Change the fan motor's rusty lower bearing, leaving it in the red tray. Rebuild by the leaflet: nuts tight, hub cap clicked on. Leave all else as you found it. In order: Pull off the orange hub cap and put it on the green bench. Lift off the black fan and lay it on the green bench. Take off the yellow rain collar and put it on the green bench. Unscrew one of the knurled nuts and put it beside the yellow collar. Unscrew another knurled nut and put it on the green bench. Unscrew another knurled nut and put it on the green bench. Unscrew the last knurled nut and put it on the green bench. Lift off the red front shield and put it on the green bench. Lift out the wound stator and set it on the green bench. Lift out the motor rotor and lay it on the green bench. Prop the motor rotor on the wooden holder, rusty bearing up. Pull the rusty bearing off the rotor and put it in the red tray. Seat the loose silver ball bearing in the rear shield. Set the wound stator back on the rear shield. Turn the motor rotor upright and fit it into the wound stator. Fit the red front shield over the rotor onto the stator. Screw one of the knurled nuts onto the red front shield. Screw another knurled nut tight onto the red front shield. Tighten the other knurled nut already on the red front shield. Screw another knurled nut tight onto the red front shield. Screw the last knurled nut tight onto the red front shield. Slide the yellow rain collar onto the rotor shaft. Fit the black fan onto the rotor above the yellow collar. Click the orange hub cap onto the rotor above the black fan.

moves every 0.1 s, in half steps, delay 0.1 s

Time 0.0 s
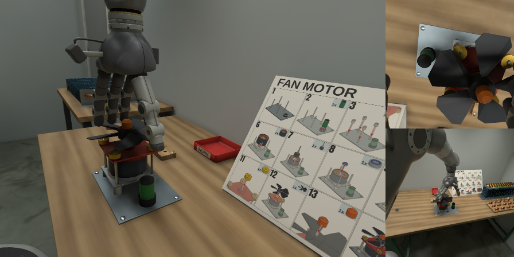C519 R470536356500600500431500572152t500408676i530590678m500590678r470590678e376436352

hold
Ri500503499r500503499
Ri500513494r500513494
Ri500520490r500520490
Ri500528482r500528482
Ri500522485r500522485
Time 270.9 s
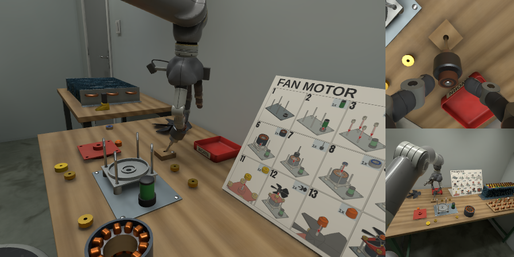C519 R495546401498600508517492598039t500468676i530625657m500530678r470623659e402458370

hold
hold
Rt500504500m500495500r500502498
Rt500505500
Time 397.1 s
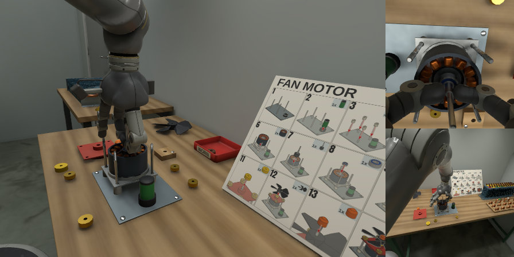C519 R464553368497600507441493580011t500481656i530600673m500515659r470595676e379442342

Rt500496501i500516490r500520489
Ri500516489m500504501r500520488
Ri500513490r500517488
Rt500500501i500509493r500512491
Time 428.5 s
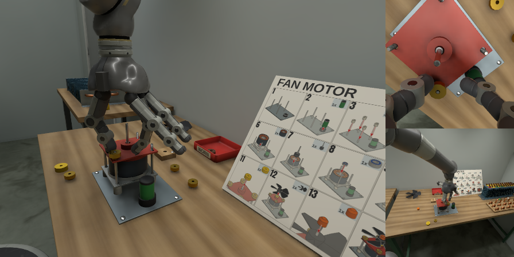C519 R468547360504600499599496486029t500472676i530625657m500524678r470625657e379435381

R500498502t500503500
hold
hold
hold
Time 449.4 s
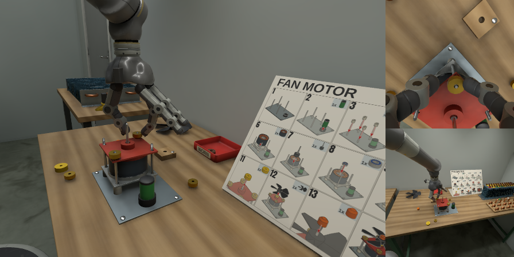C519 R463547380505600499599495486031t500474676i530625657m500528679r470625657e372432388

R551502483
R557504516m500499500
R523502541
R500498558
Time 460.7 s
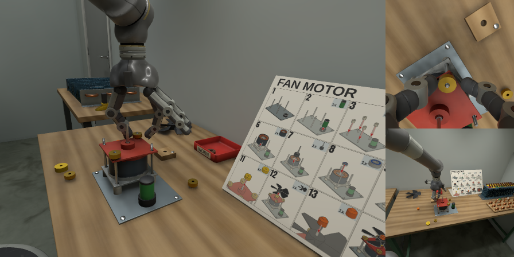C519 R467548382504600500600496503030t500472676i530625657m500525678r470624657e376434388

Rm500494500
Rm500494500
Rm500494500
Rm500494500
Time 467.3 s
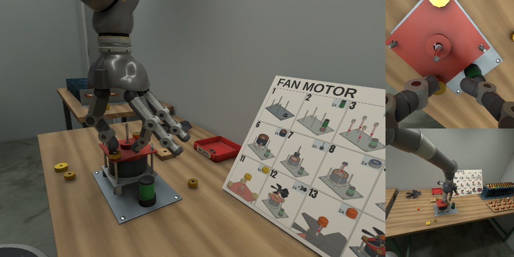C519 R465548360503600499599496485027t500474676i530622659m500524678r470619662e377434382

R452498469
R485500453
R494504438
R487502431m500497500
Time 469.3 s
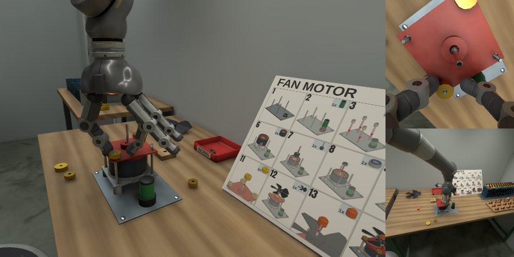C519 R463548354504600500600496504028t500473676i530622659m500524678r470619662e376433378

hold
R502500496
Ri500502498m500496500
Rm500495500
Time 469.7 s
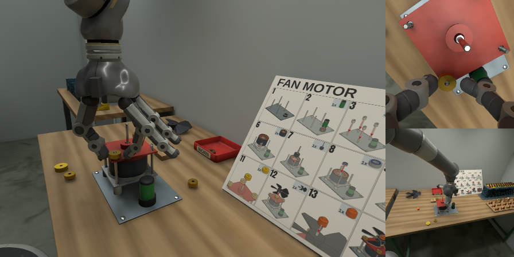C519 R463548352504600500600496504028t500473676i530622659m500524678r470619662e376433378

hold
Ri500503497m500495500
Rm500495500
Rm500495500
Rt500505499m500494498r500505495
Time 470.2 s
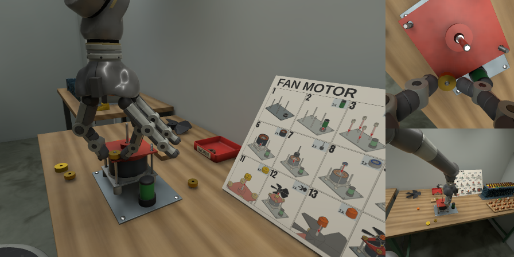C519 R463548352505600500600495504020t500473676i530621661m500517678r470619662e376433378

Rt500516494i500501499m500479490r500502498
Rt500526489i500497503m500465480r500499501
Rt500529487i500493505m500461477r500495504
Ri500492506r500494504
Ri500492506r500494505
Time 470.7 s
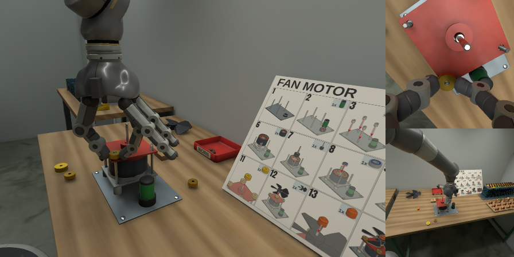C519 R463548352504600500600496504017t500476675i530614666m500516677r470614666e376433378

Ri500492505r500494504
Ri500493504r500492505
hold
R500498502500504500500i500494503r500495503
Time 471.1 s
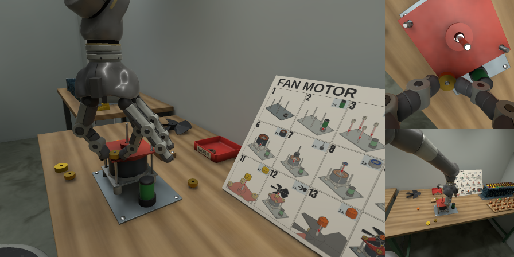C519 R463548352504600500600496504017t500476675i530606671m500516677r470605672e376433378

R500498502500520500500i500493504r500496502
R500498502500540500500
R500498502500548500500i500494503r500497502
R502498506502546500500i500497501m500463479r500497502
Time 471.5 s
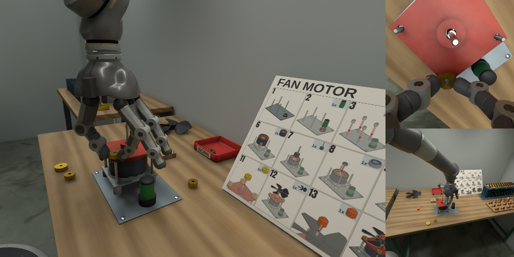C519 R463548351504600498598496479015t500476675i530599675m500514677r470601674e376433380

R503498508502530500500
Ri500498501m500464479r500499500
hold
hold
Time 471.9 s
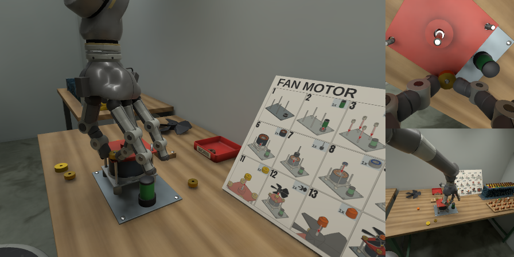C519 R462548351504600498594496467015t500476675i530596676m500514677r470599675e377434381

R500500502500500500500r500498500
hold
Ri500499500r500496501
hold
R500500500500500500500
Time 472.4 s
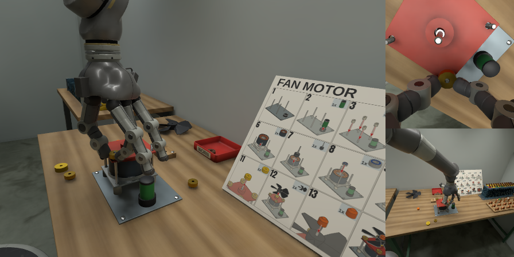C519 R462548351504600498594496467014t500477675i530594677m500514676r470595676e377434381

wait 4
Rt500513495m500481491
Rt500499500m500499500
Rt500498500m500501500
Rt500498500m500502500
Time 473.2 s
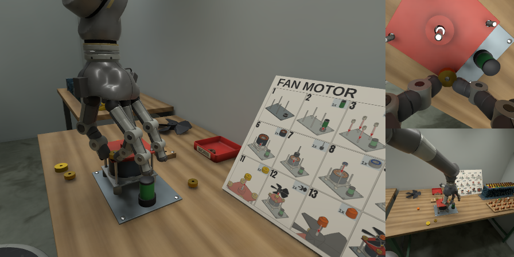C519 R462548350504600498594496467015t500476675i530594676m500514677r470595676e376433381

Rt500497500m500503500
Rt500497500i500502499m500504500r500502499
Rm500504500
Rm500502500
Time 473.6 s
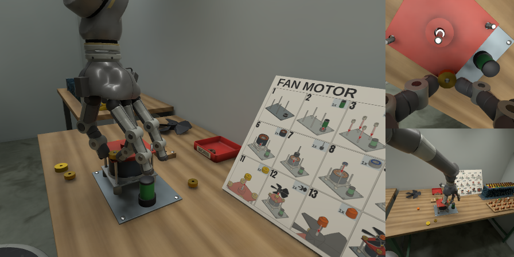C519 R462548351504600498594496467022t500473675i530595676m500518677r470596675e377434381

R500500500i500505498m500503500r500504498
Rt500501500i500515492m500505500r500513493
Rt500501501i500520488m500505501r500516491
Rr500518489
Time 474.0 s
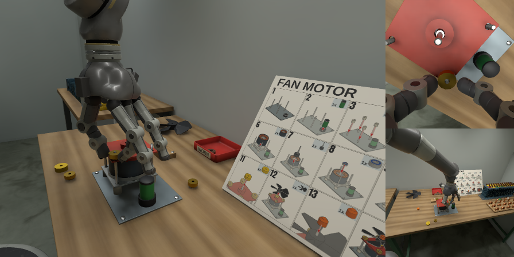C519 R462548351504600498594496467027t500472675i530608670m500523677r470607670e377434381

Ri500511493
hold
hold
R502498504500486500500
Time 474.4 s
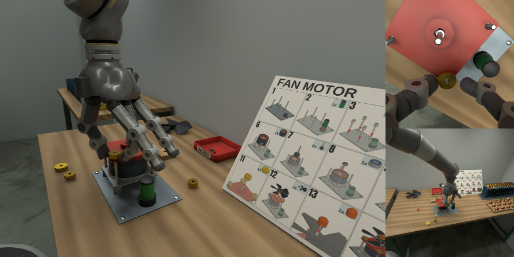C519 R462548351504600498594496467028t500473676i530619662m500524678r470618662e377434381

R505498508500472500500
R502498506500468500500
R502500504500468500500
R500500502502468500500t500501499
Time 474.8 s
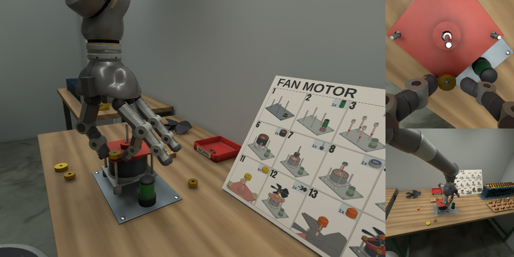C519 R463548352504600499599496490029t500472676i530619662m500524678r470618662e376433379

R500500500502470500500
R500500500500482500500
hold
hold
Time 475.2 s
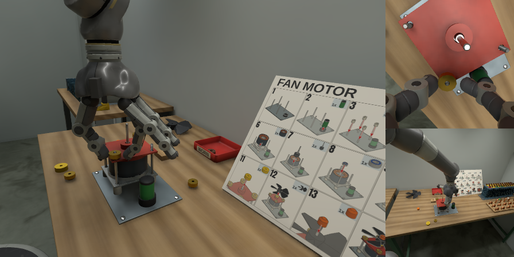C519 R463548352504600500600496505028t500473675i530619662m500524678r470618662e376433378

Rt500499500i500506495m500496500r500507495
hold
Rm500495500
Rm500495500
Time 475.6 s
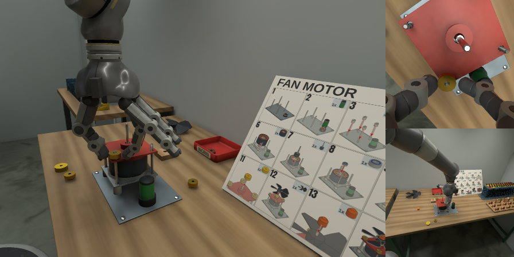C519 R463548352504600500600496504025t500472675i530624658m500521678r470624657e376433378

Rt500499500m500500501
Rt500506498i500499501m500490496r500498502
Rt500516495i500496503m500477489r500494505
Rt500525490i500492506m500463480r500493506
R500498500i500492506r500492506
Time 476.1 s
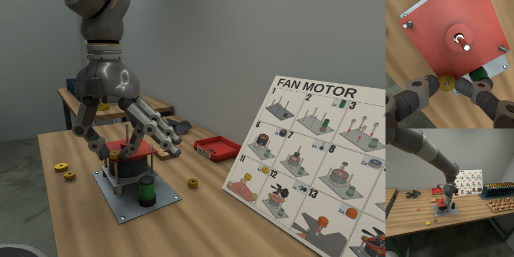C519 R463548352504600500600496504017t500475675i530620661m500516676r470620661e376433378

Rt500519493i500492506m500473487r500492506
Rt500522492i500492506m500469485r500492506
Rt500524490i500492505m500466482r500492505
Rt500526489i500492505m500464480r500492505
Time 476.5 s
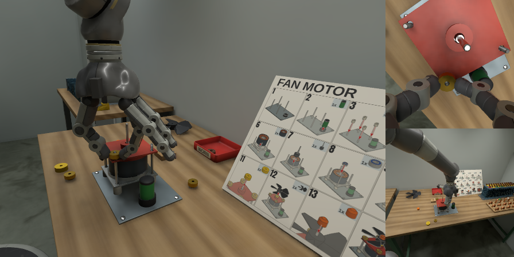C519 R463548352504600500600496504017t500476675i530609669m500516676r470609669e376433378

Ri500492505r500492505
Ri500492505r500492505
R500498500500504500500t500525489i500492505r500492504
R500498500500522500500
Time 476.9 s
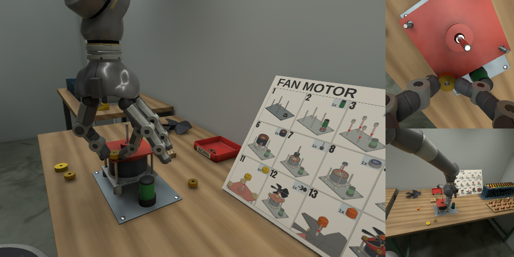C519 R463548352504600500600496501017t500476675i530600674m500516676r470599674e376433378

R500498500500540500500
R500498500500548500500i500498501r500496501
R500498500500546500500
R502498502500528500500
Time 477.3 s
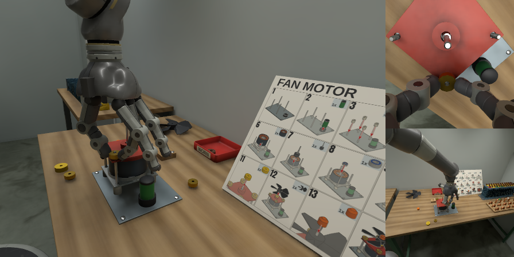C519 R463548352504600499595496471017t500476675i530598676m500516676r470595676e377434380

R502498502
hold
R502498504500502498500
hold
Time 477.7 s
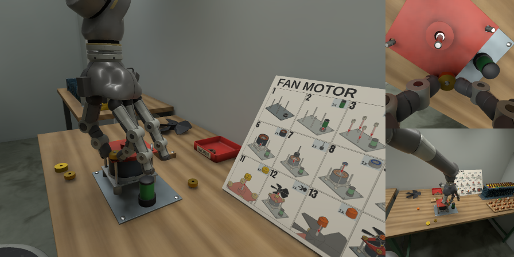C519 R463548352504600498594496467017t500476675i530597676m500516676r470594676e377434381

hold
R500500500500500500500
hold
hold
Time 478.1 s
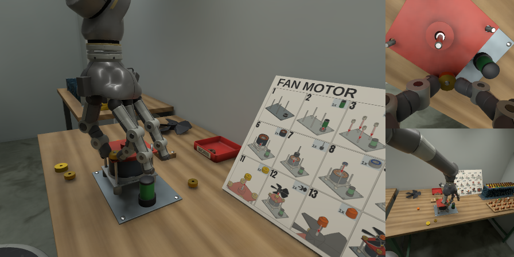C519 R463548352504600498595496468017t500476675i530597676m500516677r470594676e377434381

hold
Rt500522491m500469484
Rt500509497m500486495
Rt500499500m500500501
Rt500498500m500502500
Rt500497500m500503500
hold
Ri500502499m500502500r500502499
hold
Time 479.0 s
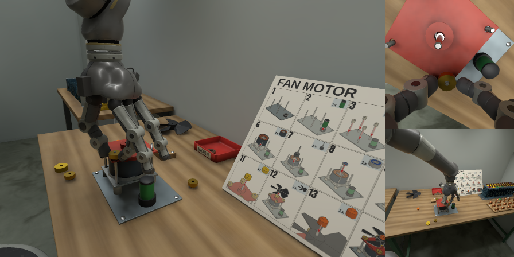C519 R463548352504600498594496467024t500472675i530598676m500519677r470595676e377434381

Rt500501500i500514492m500505500r500514493
Rt500501501i500516490r500517491
Ri500515490m500504501r500521488
R502498502500488500500i500513490m500503501r500514490
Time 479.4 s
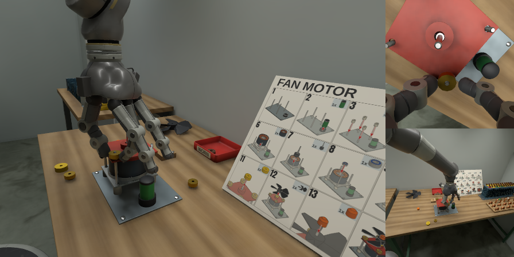C519 R463548352504600498594496467028t500472676i530612667m500524677r470612667e377434381

R502498504500472500500i500510492r500511492
R502498502502466500500m500501500
R500498502502464500500r500503498
R500498500500464500500r500503497
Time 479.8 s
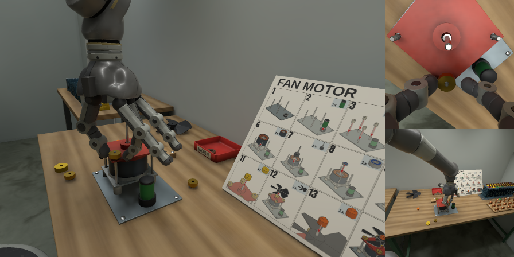C519 R463548352504600500599496491030t500472676i530622659m500525678r470621660e376433379

R500500500500466500500
R500500500500478500500
R500500500500492500500r500501499
hold
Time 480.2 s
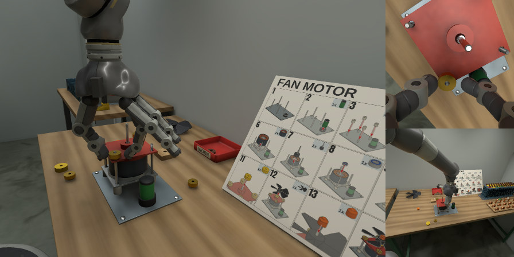C519 R463548352504600500600496508030t500472676i530622659m500525678r470623659e376433377

hold
Ri500503498m500495500r500502498
hold
Rm500495500
